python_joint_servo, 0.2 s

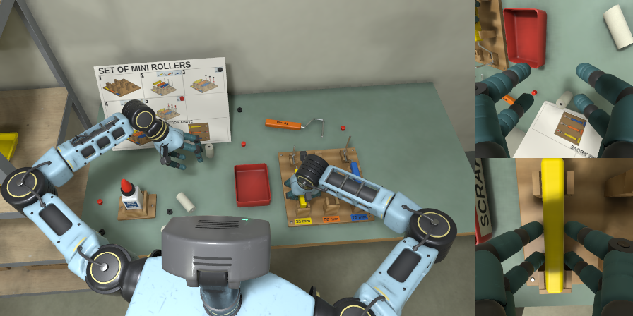R joints 87 39 -100 105 -108 71 -37, 500 -112 908, 24 6 -97, 29 -96 2, 20, tips 19 -18 129, 19 18 131, -19 18 131, -19 -18 131. L joints 101 71 -99 107 114 -69 -38, 472 223 1028, 9 -48 -87, -31 82 -48, 43, tips 19 29 131, 19 -30 131, -19 -30 131, -19 30 131. Torso joints 713. Base. Camera -97 -80 1992, 52 15 -84, 24 -97 -2
right.servo_j([1.519, 0.680, -1.749, 1.828, -1.880, 1.233, -0.651])
right.gripper.move(0.020)
right.move_thumb(0.019, -0.018, 0.129)
right.move_index(0.019, 0.018, 0.131)
right.move_middle(-0.019, 0.018, 0.131)
right.move_ring(-0.019, -0.018, 0.131)
left.servo_j([1.757, 1.232, -1.724, 1.871, 1.997, -1.205, -0.662])
left.gripper.move(0.043)
left.move_thumb(0.019, 0.029, 0.131)
left.move_index(0.019, -0.030, 0.131)
left.move_middle(-0.019, -0.030, 0.131)
left.move_ring(-0.019, 0.030, 0.131)
torso.move(0.713)
base.move(0.000, 0.000, 0.000)

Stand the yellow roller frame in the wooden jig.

right.gripper.move(0.036)
right.move_thumb(0.019, -0.026, 0.130)
right.move_index(0.019, 0.026, 0.131)
right.move_middle(-0.019, 0.025, 0.131)
right.move_ring(-0.019, -0.026, 0.131)
left.gripper.move(0.044)
left.move_index(0.019, -0.031, 0.131)
left.move_middle(-0.019, -0.031, 0.131)
left.move_ring(-0.019, 0.031, 0.130)
